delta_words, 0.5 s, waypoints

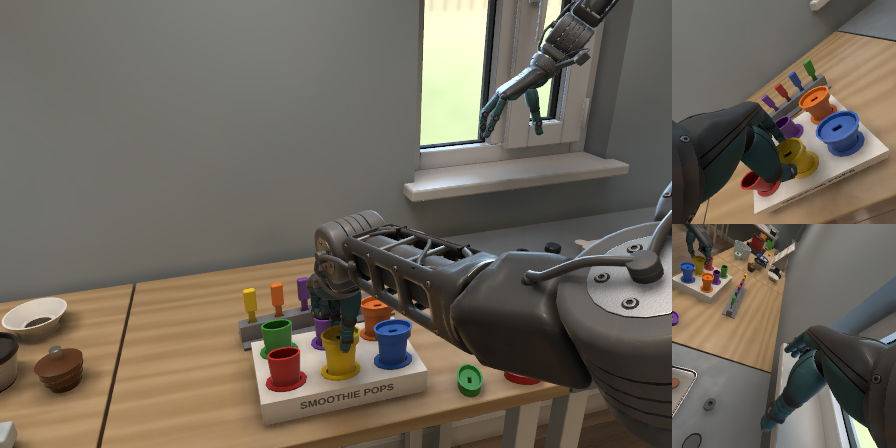R 387 275 1121, 0 100 0, -100 0 0, 96, tips 15 -12 123, 21 106 124, 4 106 125, -13 107 122. L -11 456 632, -3 100 -2, 30 -1 -95, 20, tips 15 -22 124, 16 -69 125, 7 -45 63, -10 -42 56. Base. Camera 568, -1 40 92, 100 4 0

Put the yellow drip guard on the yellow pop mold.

R down 1 L left 1 down 6 close 15t502489498i501511498m500500500r500500500 B500500500
